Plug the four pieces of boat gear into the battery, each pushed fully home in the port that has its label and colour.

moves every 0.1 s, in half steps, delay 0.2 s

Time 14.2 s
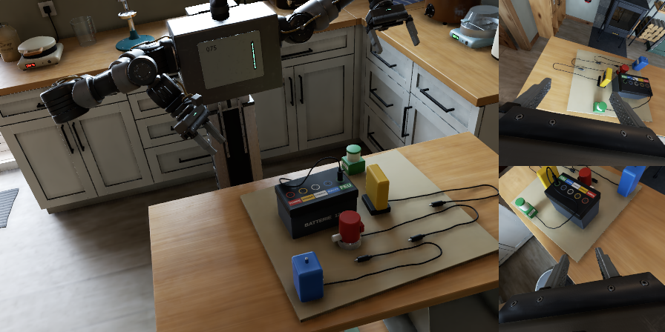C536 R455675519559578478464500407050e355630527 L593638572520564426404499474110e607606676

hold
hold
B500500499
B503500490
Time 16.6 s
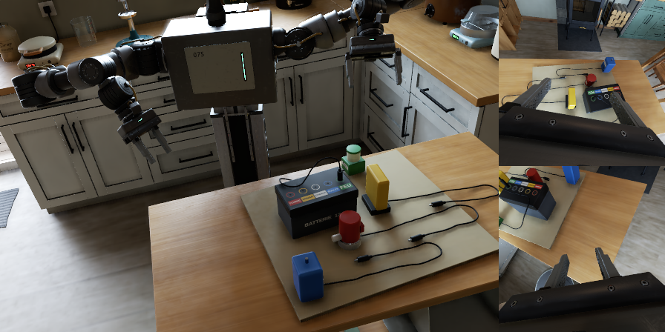C536 R415674513548578459435500424050e323629553 L564638518495564423400499506110e611606611

L525534485503498508489e517546492
L534556478508494521500e520564494
L535570477513490535493e519572498
L528580478520486547500e514562502
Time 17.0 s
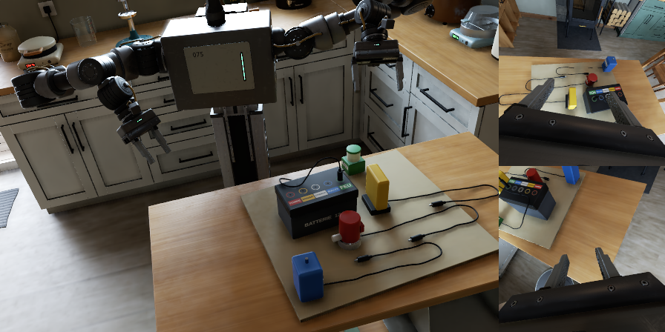C536 R414674513548578459435500424050e323629553 L567642516493565424400495505099e612611610

L518582480524480553493e509542504
L513582482529476555500e506532496
L508584482532476554493
L504584478534476551500
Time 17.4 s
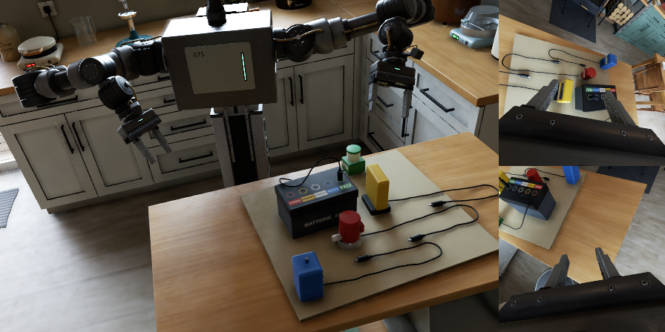C536 R415674513548578459435500424050e323629553 L572659511477571433408461491085e615623610

L499582473536476550493
L492578465539476549500
L483566455542474548493e489606405
L471544443543474544500e472604379
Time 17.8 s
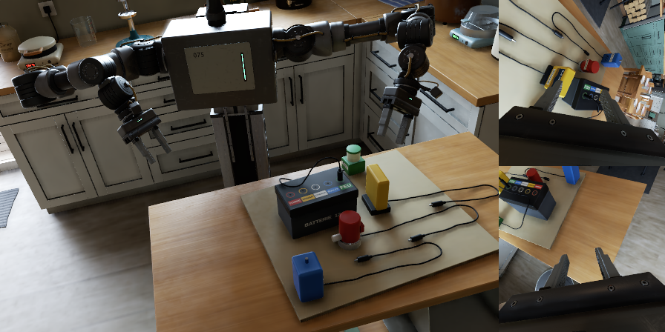C536 R415674513548578459435500424050e323629553 L573676506460574446432437463071e616632604

L462520434545476541493e459568369
L457500432547478537500e454518371
L456486433547478533494e456472385
L458482434548478529500e450444398
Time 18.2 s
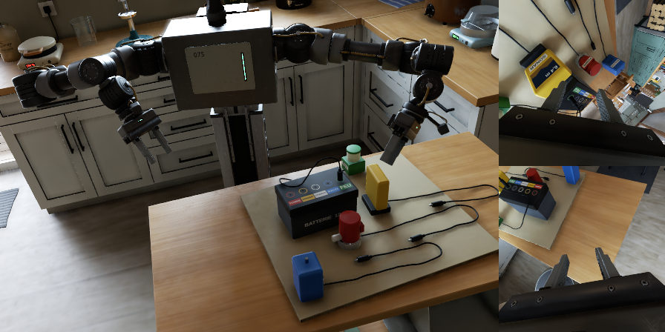C536 R415674513548578459435500424050e323629553 L567684494444573462463436432057e611651581

L464486435551478528495e442428396
L471494434548478524500e432428398
L477508434544476520500e419442403
L483522437542474515500e404452403
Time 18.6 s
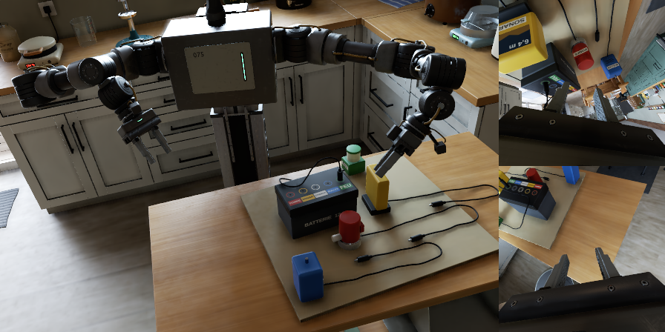C536 R415674513548578459435499424050e323629553 L558681480432570479487460409046e601642558

L488540435541468512500e390470405
L494554431538466509500e392496415
L496572437529472504500
L499584445517484501500
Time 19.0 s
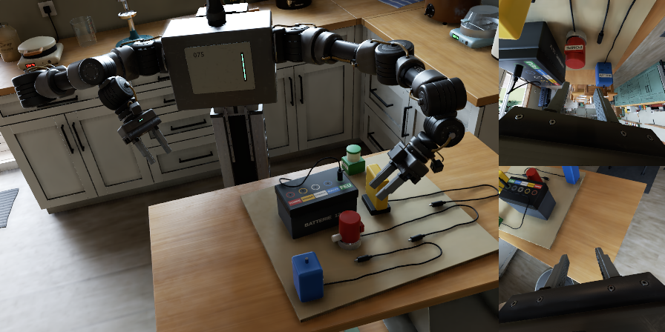C536 R415674513548578459435500424050e323630553 L554685468428568485507485401046e581632537

L497586459508492502500
L493578472
L491564485
L491548491
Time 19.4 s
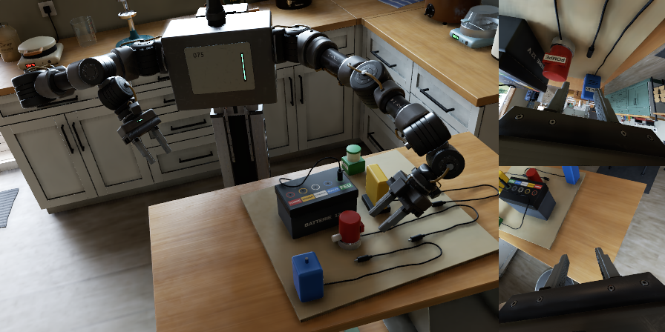C536 R415674513548578459435500424050e323629553 L553702455428568486520501402046e565641526

L495528496
hold
hold
hold
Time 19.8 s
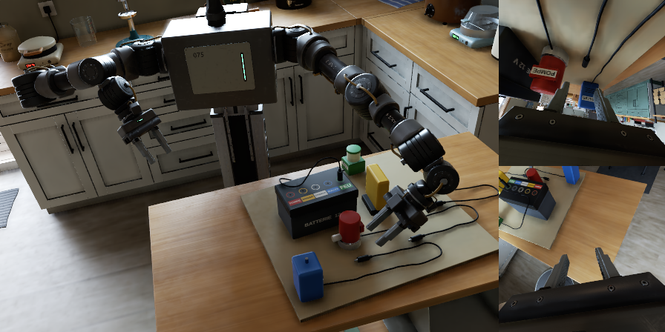C536 R415674513548578459435500424050e323629553 L551710454428568485520500402046e561649525

L494526499500496500487
L486554498501492498500
L480570495501490498500e492538503
L479566493498490499500e496536505
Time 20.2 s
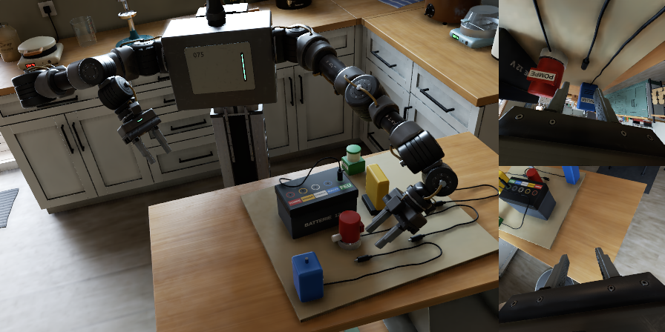C536 R415674513548578459435500424050e323629553 L550714454428568484522500402046e561650525

L481556493
L485542495
L490528498
L494522499
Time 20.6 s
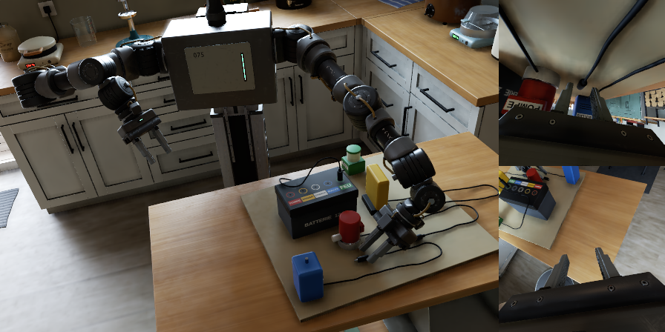C536 R415674513548578459435500424050e323630553 L546726452430568480527500404033e559658525

L496516500500500500467
L498516499
hold
hold
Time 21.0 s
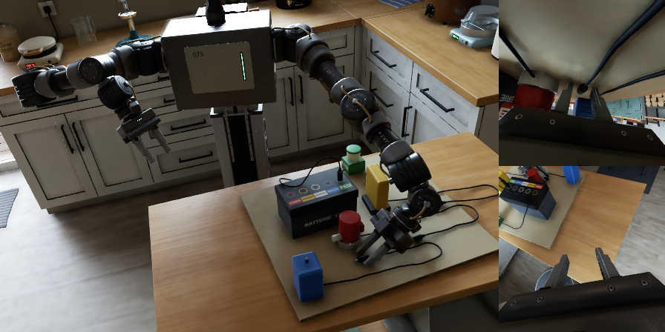C536 R414674514548578459435500424050e323629553 L545728452429568480527499404033e558661525

hold
hold
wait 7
L505488503
L510460507501500498500
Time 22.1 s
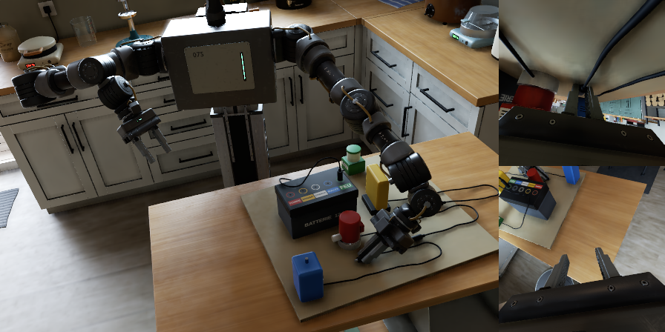C536 R414674514548578459435500424050e323630553 L545728452429567480527500404013e558662525

L509424509
L506402516e529430504
L493390519498500499500e535430510
L481390522497502497500e564440529
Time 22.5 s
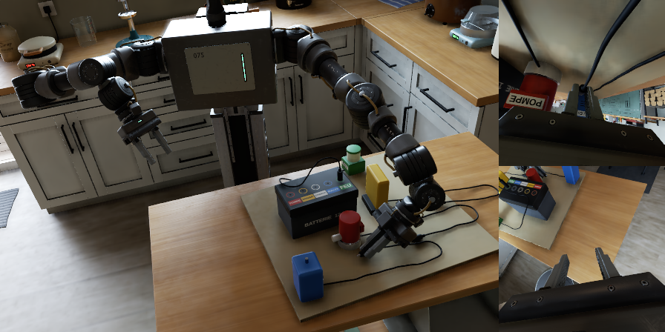C536 R415674512548578459435500424050e323630553 L546721453429568479528500404013e562654526

L481410522492506483500e594464554
L491424520486508469500e591476562
L495432520479508459500e572472553
L489436528479510451500e551448543
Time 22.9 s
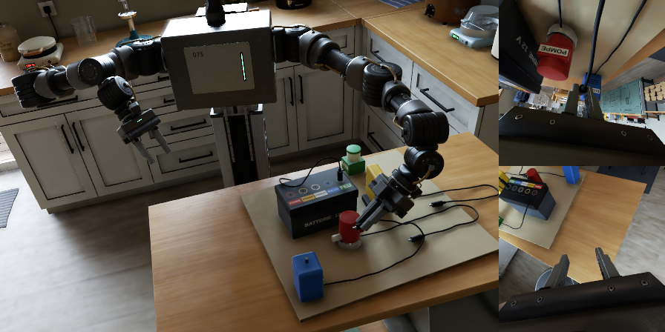C536 R414674513548578459435500424050e323629553 L543700457433571479526496404013e574643532

L481442535478514443500e531428532
L475454550480516438500e514420522
L473464558485518438500e493410510
L472476564489520438500e470404497
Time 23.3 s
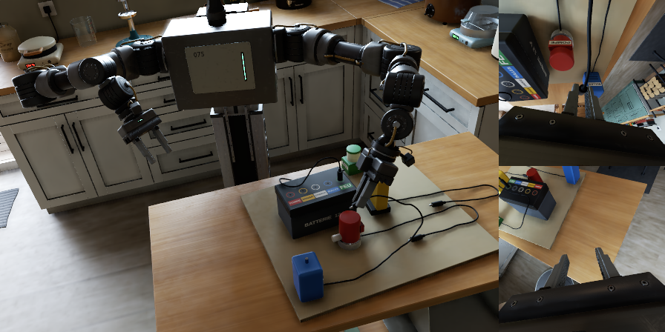C536 R415674513548578459435500424050e323629553 L542687462459586470513474404013e586633541

L472484566493520435500e447398486
L470492570497518435500e421396477
L470496570502518435500e393394470
L472502571506518434500e364398466
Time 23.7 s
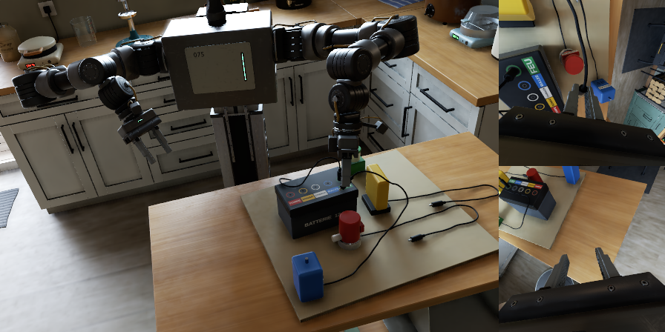C536 R415674513548578459435500424050e323629553 L536681475496593464486464408013e581614542

L474506570508516435500e337410467
L478514567511514439500e323432469
L483522560514512447500e324460476
L488536550512508459500e350486481
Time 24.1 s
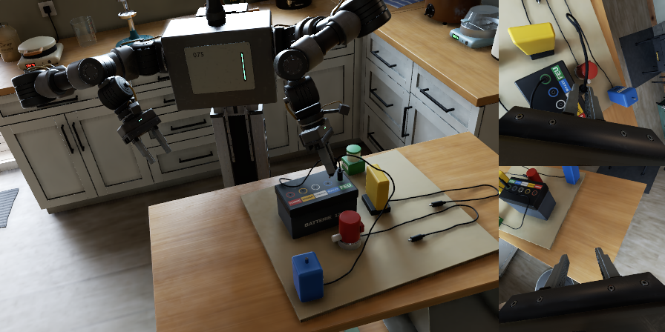C536 R414674513548578459435500424050e323629553 L532681487530588463463475410013e555593536

L497544536508504473500e385504487
L505542518506502487500e430512490
L509532504e473514492
L506518501
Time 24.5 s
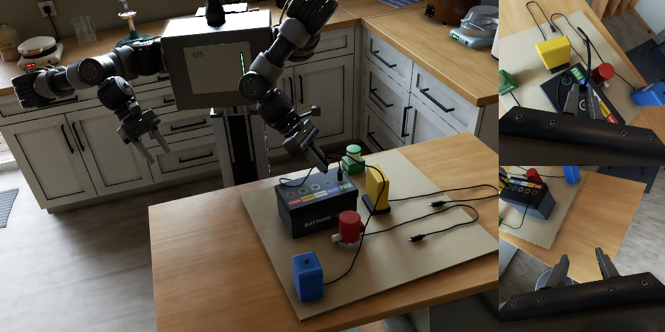C536 R414674513548578459435500424050e323629553 L529688500558574466451498413013e524588532

hold
L500500500500500500500
hold
hold
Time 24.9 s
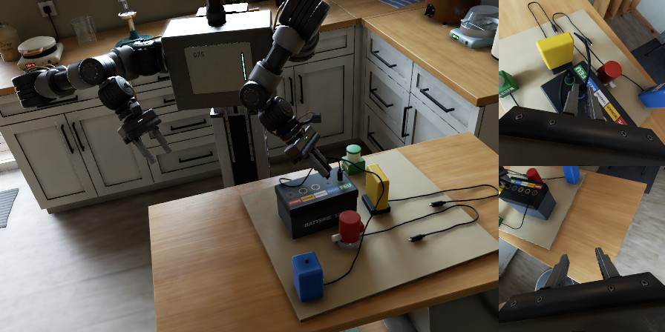C536 R415674513548578459435500424050e323629553 L530692500559574467451500413013e521590530

hold
hold
hold
hold
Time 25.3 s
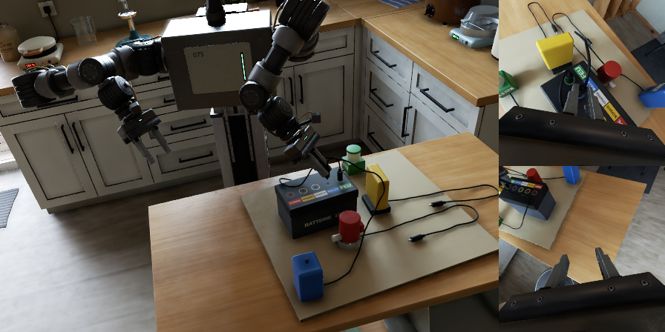C536 R414674513548578459435500424050e323629553 L530692500559574467451500413013e521590530

hold
hold
L500506500
L502512501
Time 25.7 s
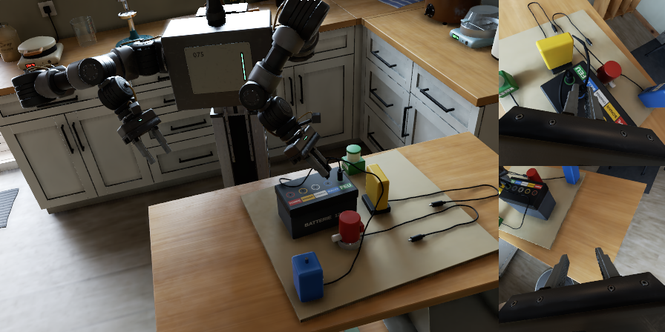C536 R414674513548578459435500424050e323629553 L530692500559574467451500413013e521590530

L503516499
L501516498
L500518500
L499520502
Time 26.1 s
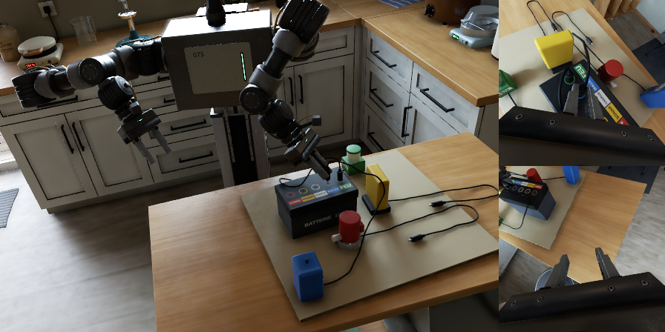C536 R414674513548578459435500424050e323629553 L530695500559574467451500413013e521592529

L499522502501500503500
L500528500
L500534500506500507500
L500538500
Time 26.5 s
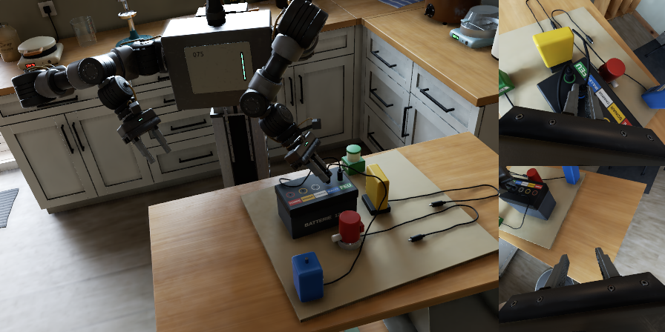C536 R414674513548578459435500424050e323629553 L530697500559573466451500413013e520595528

L500534500
hold
L502530501506500507500
hold
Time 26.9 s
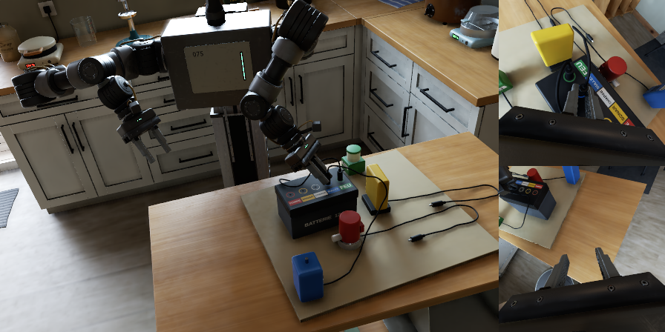C536 R414674514548578459435499424050e323629553 L530699500559573466451500413013e520597527

hold
L500518500505500504500
L498510499502500501500
L498502499
L498498499
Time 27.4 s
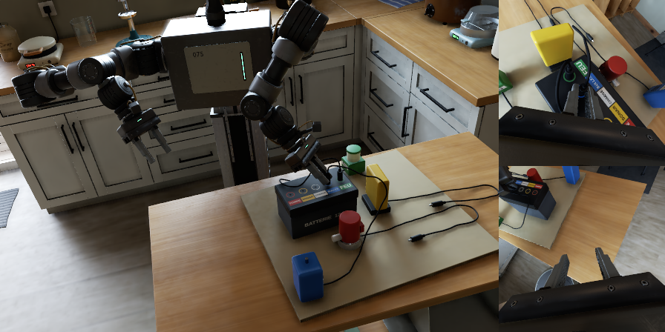C536 R414674513548578459435500424050e323630553 L530699500559573466450500413013e520597527

hold
L500496500
hold
hold
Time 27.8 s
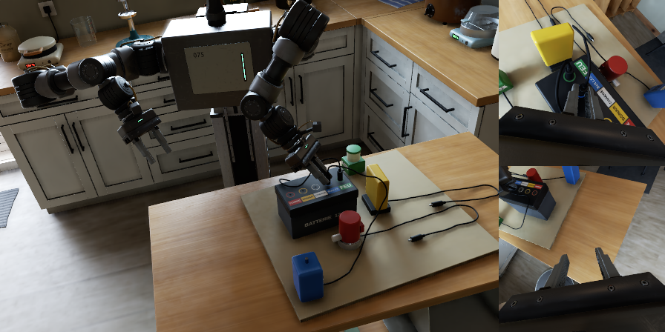C536 R415674513548578459435500424050e323629553 L530699500559574467451500413013e520596527

L500500500
hold
hold
hold
hold
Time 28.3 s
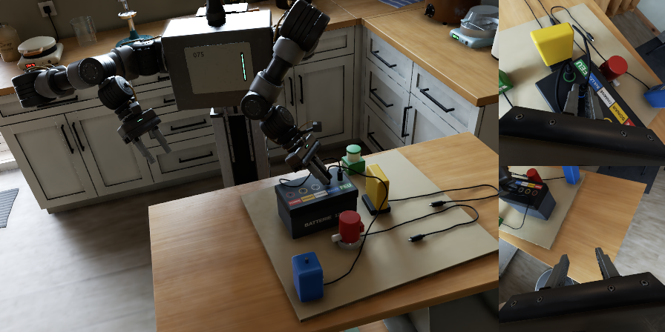C536 R415674513548578459435500424050e323629553 L530699500558574467450500413013e521596527

hold
hold
hold
L500500500500500500516
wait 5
L497498503
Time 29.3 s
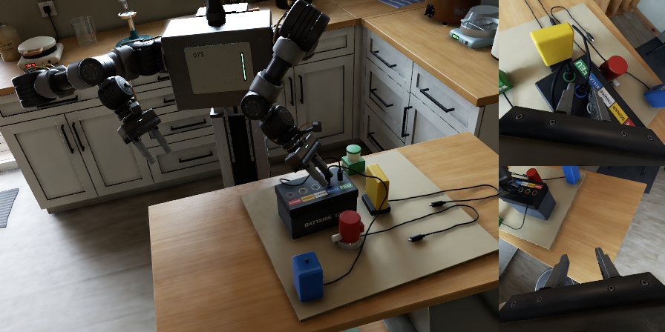C536 R415674513548578459435500424050e323629553 L530699500558574467450500413028e520596527

L482486511
L466466517
L456436509497498505500
L460414495494496513509
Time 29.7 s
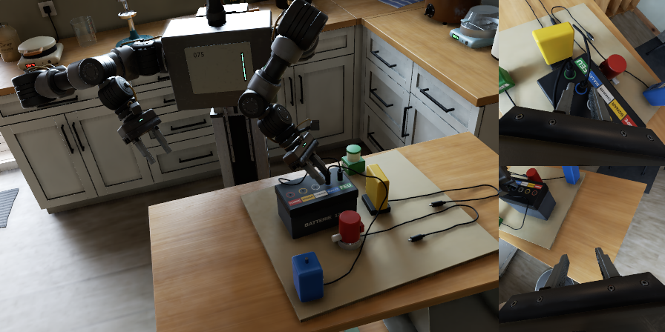C536 R415674513548578459435500424050e323629553 L529698501558574467450500413029e519595527

L479408475486492531500
L497412459482486549517e622432561
L517420448482482558500
L530428444482480562500e674490558
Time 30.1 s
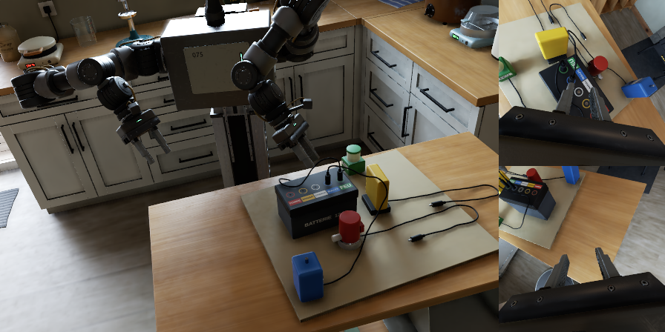C536 R414674513548578459435500424050e323629553 L521680499548580464455487412037e524582536

L540438441486480564500e682534549
L548450443489478563500e671560546
L562464447493478563500e653576546
L571480451497478563500e636590545
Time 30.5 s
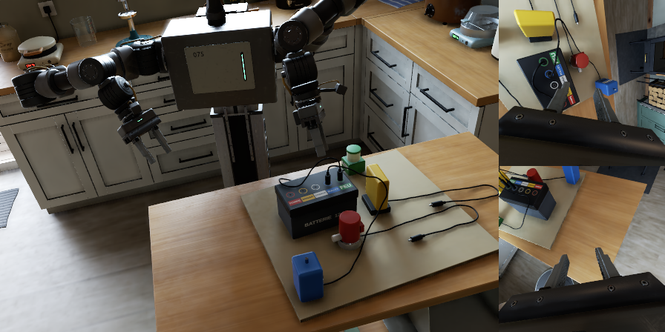C536 R414674513548578459435500424050e323629553 L527665487515590459480462410046e558579548

L578498461502478563500e619598544
L580512469506478562500e598594545
L581524478511480562500e577586542
L580534484515480564500e561582535
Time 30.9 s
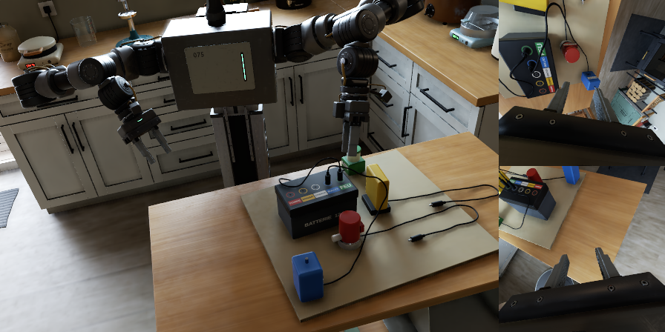C536 R415674513548578459435500424050e323629553 L542662478481589459514461409046e587597557

L573542490518482561500
L577550491520484558500
L581558491517488545500
L587568492514492533500
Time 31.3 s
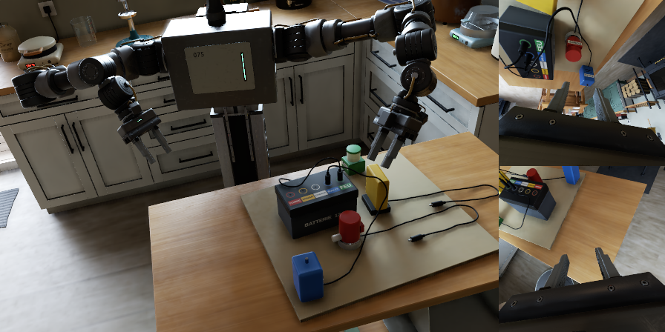C536 R415674513548578459435500424050e323629553 L558670475448577464539484410046e600614564

L590578491508496517500
L586584489
L578590490
L565590488
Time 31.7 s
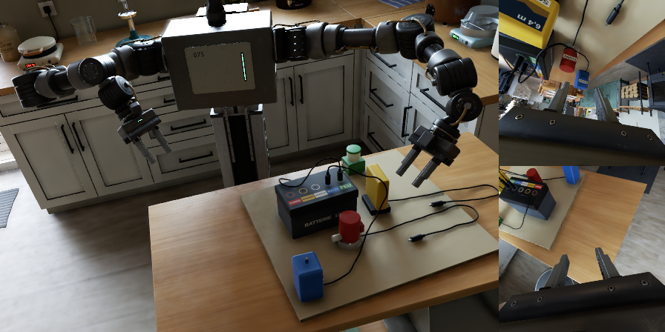C536 R415674513548578459435500424050e323629553 L577685473435568467546500411046e601625561

L543582489
L525572489
L508556493
L498538495
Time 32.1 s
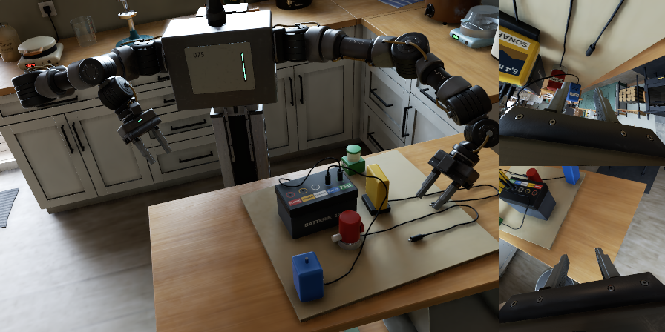C536 R415674513548578459435500424050e323629553 L589703470435568467545500411046e597635552

L497518497
hold
L498500499
hold
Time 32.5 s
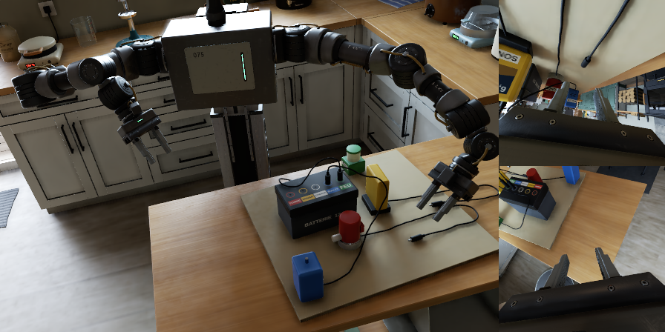C536 R415674513548578459435500424050e323629553 L589710469435568467546500411046e594642550

L498506499500500500487
L492526494500498500500
L484546491
L481558489500498500500
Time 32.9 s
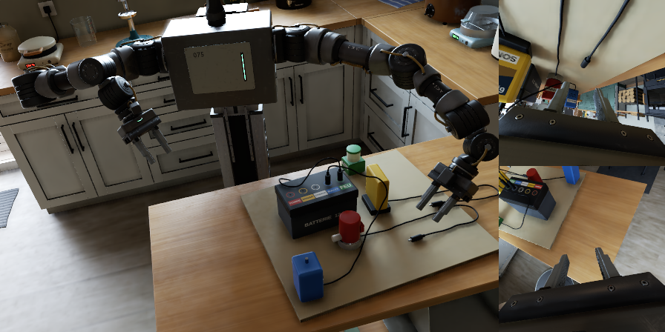C536 R415674513548578459435500424050e323629553 L589711469435568466546500411046e594642549

L481560489
L484550491500498500500
L488536492
L491526496
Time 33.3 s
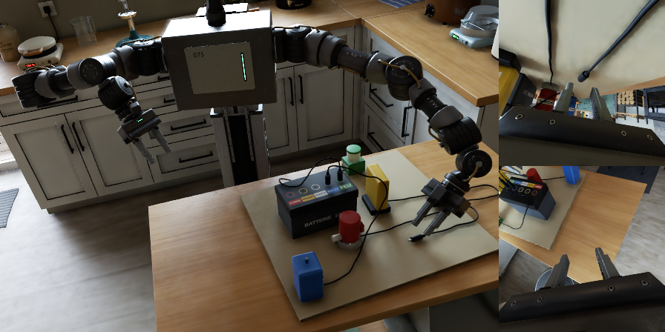C536 R415674513548578459435500424050e323629553 L585723467435568466547500412033e592650547

L493518497
L496510498
hold
hold
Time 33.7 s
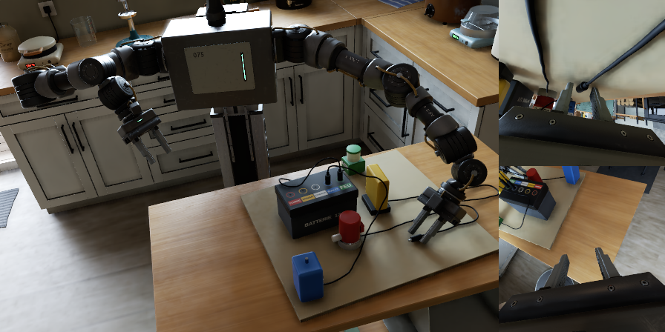C536 R415674513548578459435500424050e323629553 L583728466436568466547500412033e589654546

L499500502500500500467
hold
L500500500
hold
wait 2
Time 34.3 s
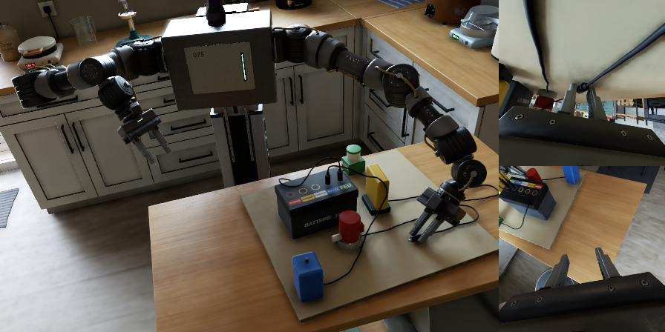C536 R415674513548578459435500424050e323629553 L583728466436568465547500412021e589655545

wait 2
L505478503e513480510
L510452502
L510422502
L503402503
